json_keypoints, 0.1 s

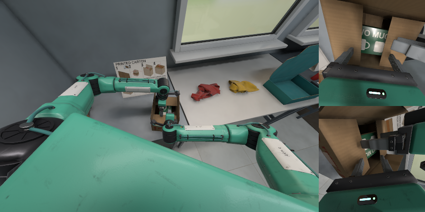R 464 88 941, 78 22 -58, 56 15 81, 50. L 508 153 929, -5 -2 -100, -96 -26 5, 110. Base. Camera 121 27 1566, 52 20 -83, 36 -93 0
{"right": {"points": [370.4, 61.5, 1010.5, 444.6, 82.9, 912.2, 483.9, 93.6, 969.2]}, "left": {"points": [513.8, 154.5, 1049.0, 445.2, 135.5, 932.6, 570.3, 169.7, 925.7]}, "base": [0.0, 0.0, 0.000]}

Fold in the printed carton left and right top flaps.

{"right": {"points": [370.3, 60.6, 1008.2, 444.3, 81.1, 909.4, 484.0, 92.2, 966.6]}, "left": {"points": [506.1, 153.0, 1038.7, 443.1, 135.2, 919.0, 568.3, 169.5, 918.4]}, "base": [0.0, -0.1, 0.000]}
